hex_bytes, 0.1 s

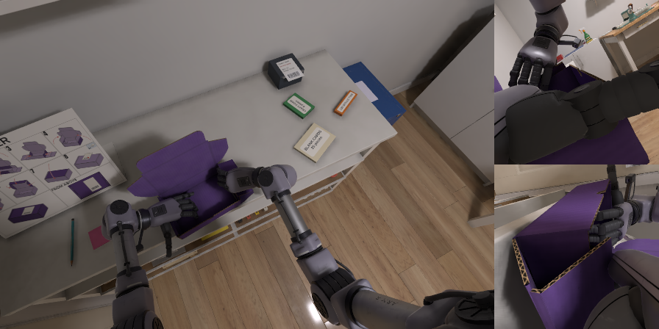R -58 798 321, -38 69 61, -87 -4 -49, 40, tips 22 11 124, 22 65 123, 5 68 123, -13 69 122, -35 79 109. L -210 839 178, 37 93 7, -82 36 -44, 70, tips 120 4 40, 24 -80 126, 5 -82 122, -14 -81 120, -42 -113 95. Base. Camera 1662, 0 91 42, 100 0 0

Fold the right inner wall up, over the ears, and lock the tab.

8007FD8118097A37FAB6B800800800800800800800800800800800800800800800800800800800800800462800800800800800800800800800800800800800800800800800800
